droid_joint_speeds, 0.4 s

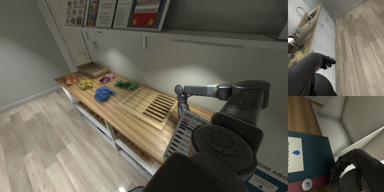R joints 79 97 -105 93 110 -97 -151, 164 -535 69, -1 3 -100, -80 59 2, 12, tips 14 33 124, 23 60 125, 6 60 125, -10 43 56, -22 41 51. L joints 97 94 -58 141 84 -105 70, 275 381 343, 0 0 -100, -87 -50 0, 96, tips 15 12 123, 21 -106 124, 4 -106 125, -13 -107 122, -28 -104 102. Torso joints 375. Base. Head -43 39. Camera 52 -60 619, 57 -53 -62, -68 -73 0

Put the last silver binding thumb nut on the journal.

[-0.03, 0.14, 0.00, -0.07, 0.32, 0.26, 0.53, 1.00, 0.001, 0.004, -0.001, 0.000, -0.004, -0.002, 0.000, 0.000, 0.000, 0.000, 0.000, 0.000, 0.000, 0.000, 0.000, 0.00, 0.00, 0.00, 0.00, 0.00, 0.00, 0.00, 0.00, 0.000, 0.000, 0.000, 0.000, 0.000, 0.000, 0.000, 0.000, 0.000, 0.000, 0.000, 0.000, 0.000, 0.000, 0.000, 0.000, 0.000, 0.000, 0.000, 0.00, 0.00]
